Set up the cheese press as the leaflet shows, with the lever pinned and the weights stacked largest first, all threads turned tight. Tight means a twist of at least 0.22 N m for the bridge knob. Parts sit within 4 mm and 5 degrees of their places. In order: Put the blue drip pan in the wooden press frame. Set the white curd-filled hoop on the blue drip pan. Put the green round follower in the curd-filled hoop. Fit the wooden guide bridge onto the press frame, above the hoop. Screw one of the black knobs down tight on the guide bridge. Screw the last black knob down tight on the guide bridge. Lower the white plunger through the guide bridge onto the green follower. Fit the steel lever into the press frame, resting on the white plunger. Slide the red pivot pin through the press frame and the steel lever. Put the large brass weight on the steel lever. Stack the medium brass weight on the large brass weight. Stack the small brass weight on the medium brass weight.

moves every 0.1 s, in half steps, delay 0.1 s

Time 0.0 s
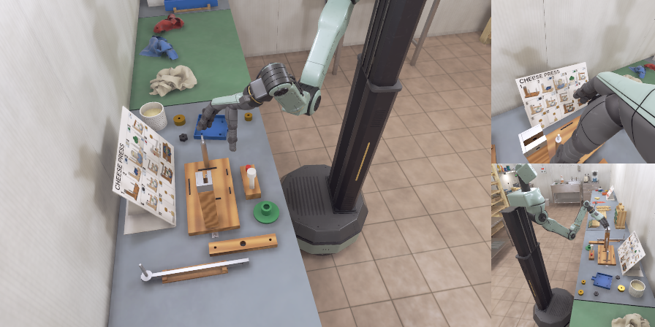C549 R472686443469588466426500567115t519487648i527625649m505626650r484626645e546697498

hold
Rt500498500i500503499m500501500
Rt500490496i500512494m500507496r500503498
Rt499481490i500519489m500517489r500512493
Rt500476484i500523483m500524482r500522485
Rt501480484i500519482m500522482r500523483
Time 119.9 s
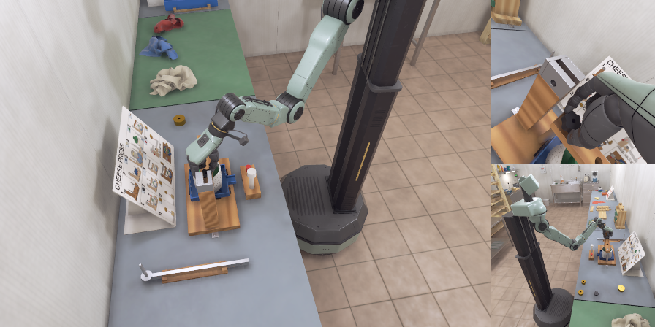C549 R459729440499600500412499452017t509530649i530578651m508554583r487551575e535717512

Rt512512497i494491497
Ri496490497
Rt503501499i498500499
Rt500498499i499503499
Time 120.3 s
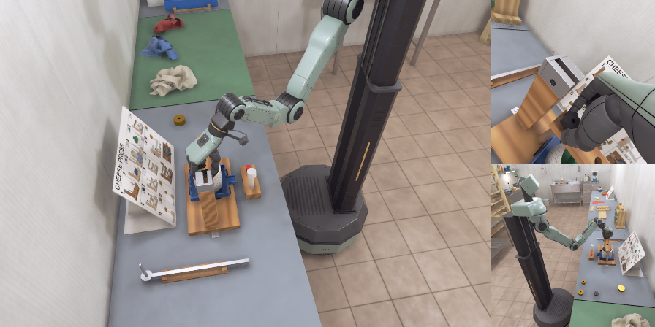C549 R459730441499600500412499452019t520529649i520581650m508554583r487551575e535717512

Rt498498500i502503500
Rt492500500i508500500
Rt485505500i515496500
Rt482509500i517491500
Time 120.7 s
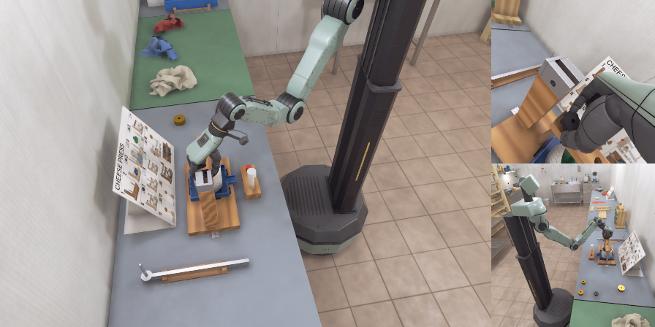C549 R459729440499600500412499452022t514527649i526583650m508554583r487551575e534717511

Rt487510500i512490500
Rt496510499i503491499
Rt504510499i496491498
Rt508511499i494491498
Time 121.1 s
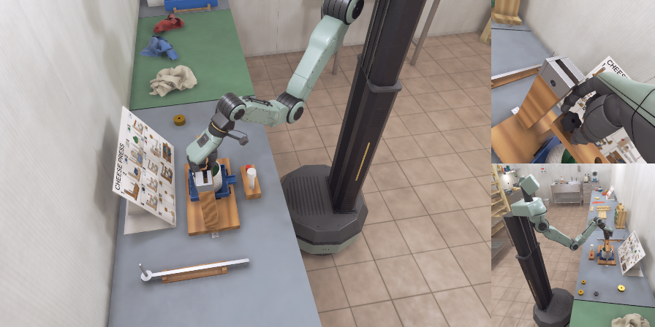C549 R459729441499600500412500452008t499536649i540572650m508554583r487551575e535717512

Rt509508500i494492498
Rt510508500i495493498
Rt511507500i494494498
Rt512507499i493495498
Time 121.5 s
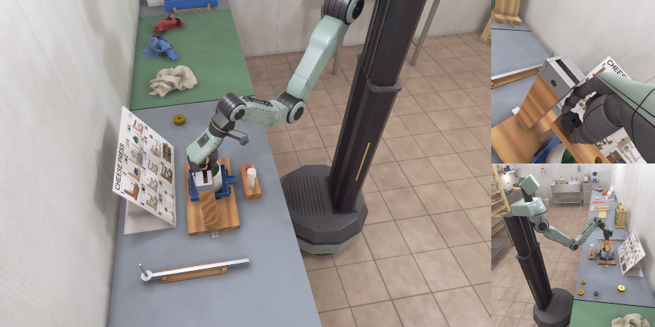C549 R459729440499600500412499452010t502534649i537573650m508554583r487551575e535717512

Rt513507498i491495497
Rt514508498i491494497
Rt513510498i491493497
Rt512511498i492491498
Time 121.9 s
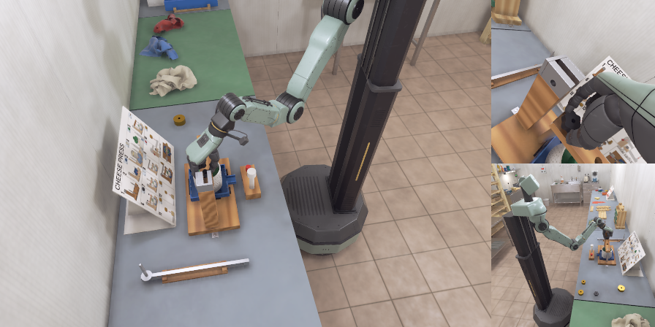C549 R459729441499600500412499452019t512529649i527579651m508554583r487551575e534717512

Rt510512497
Rt504502499i496499499
Rt501499499i499502499
Rt500498499i500503499
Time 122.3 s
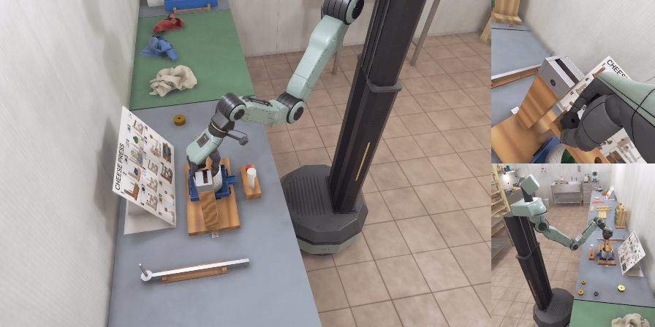C549 R459729441499600500412499452021t519528649i520581650m508554583r487551575e535717512

Rt495499500i505501500
Rt488503500i512498500
Rt482508500i517493500
Rt484510500i515491500
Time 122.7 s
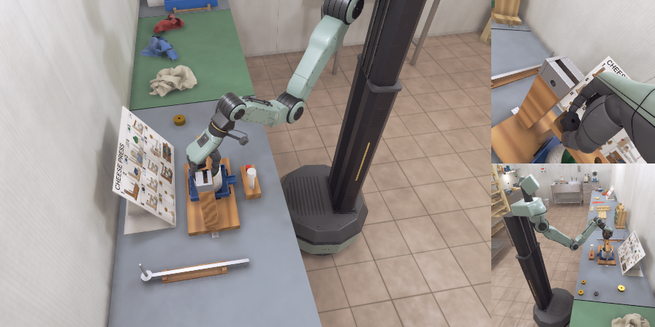C549 R459729440499600500412499452021t510528649i530582650m508554583r487551575e534717511

Rt492510500i507491500
Rt502510500i499491499
Rt507511499i494490498
Rt510509500
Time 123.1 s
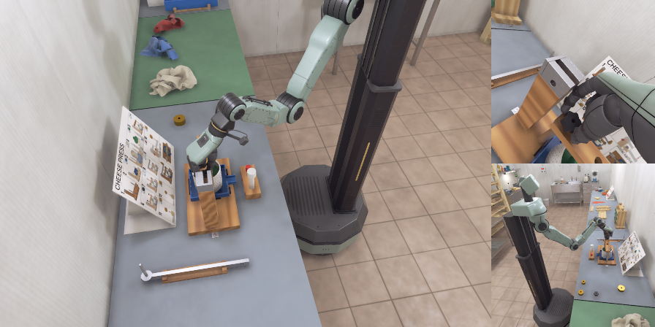C549 R459729441499600500412500452007t499536649i540572650m508554583r487551575e534717511

Ri494492498
Rt510507499i494493497
Rt512507499i493494497
Rt513507498i492494497
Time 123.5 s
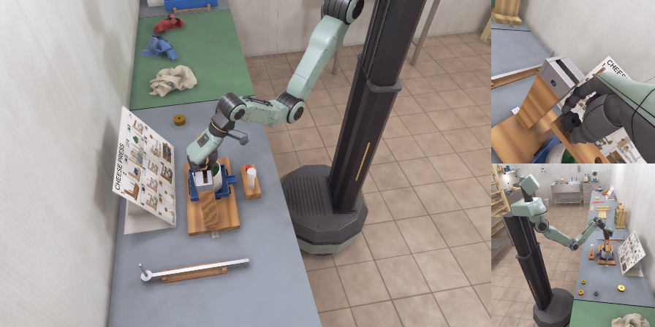C549 R459729440499600500412499452012t502533649i536575650m508554583r487551575e535717512

Rt514508498i491494497
Rt514509498i491493497
Rt513510498i492492498
Rt511512498i493490498
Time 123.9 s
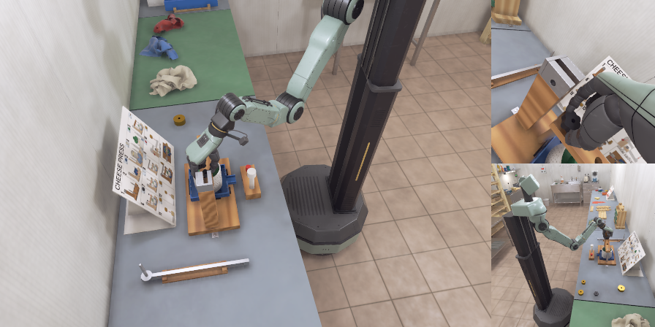C549 R459729441499600500412499452019t513529649i527580651m508554583r487551575e534717512

Rt505503499i495499499
Rt502500499i498501499
Rt501498499i500503499
Rt499499500i503502500
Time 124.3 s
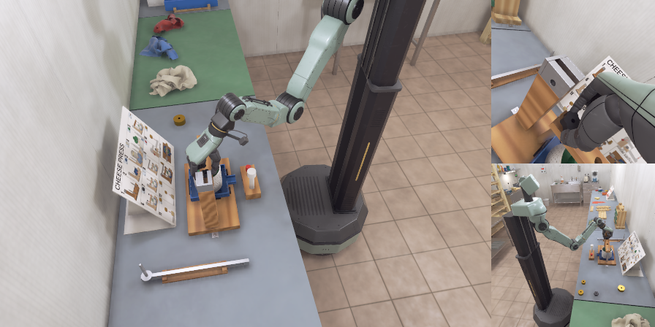C549 R459729441499600500412499452022t519527649i520582650m508554583r487551575e535717512

Rt491501500i509499500
Rt484506500i516495500
R500502500t482510500i516491500
Rt489510500i511491500
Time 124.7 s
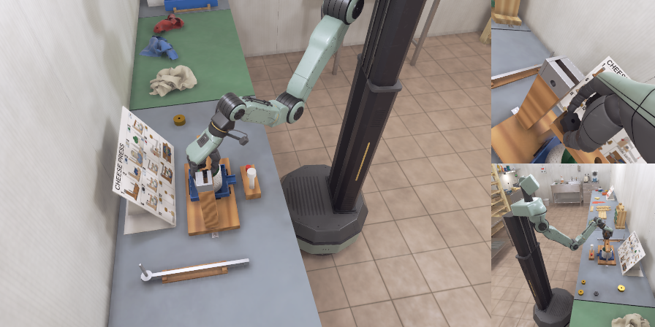C549 R459729440499600500412499452018t506530649i534580650m508554583r487551575e534717511

Rt498509499i502491499
Rt506510499i496490498
Rt508511499i494490498
Rt509508500i494493498
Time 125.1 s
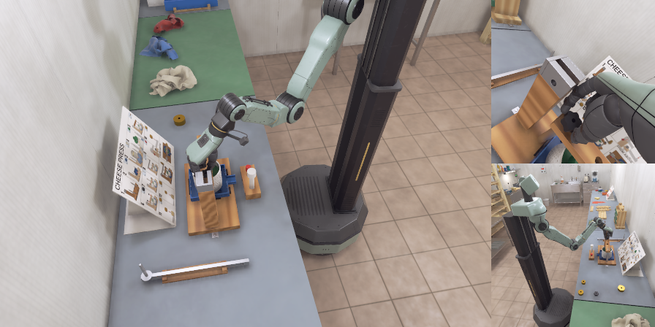C549 R459729440499600500412500452007t500536649i540571650m508554583r487551575e535717512

Rt509508500i494494498
Rt511507499i493495497
Rt512507499i492495498
Rt513507498i491494497
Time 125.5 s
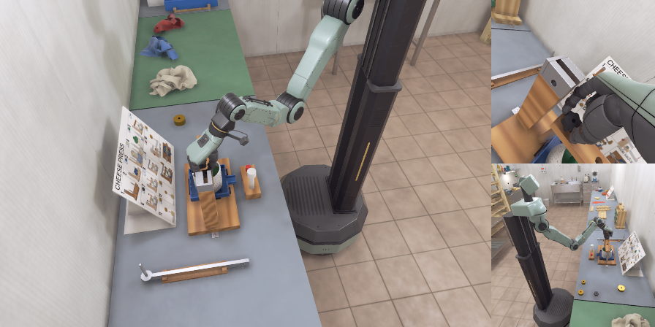C549 R459729440499600500412499452012t503533649i536575650m508554583r487551575e535717512

Rt513508498i491493497
Rt513510497i492492497
Rt512511497i493491497
hold
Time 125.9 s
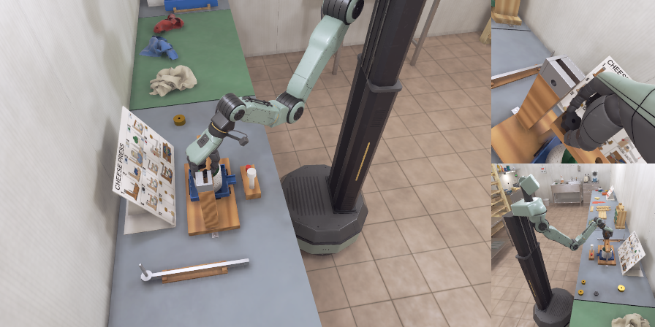C549 R459730440499600500412499452020t515528649i525580650m508554583r487551575e535717512

Rt503502500i497500500
Rt501499500i499503500
Rt500499500i501503500
Rt494500499i506501499
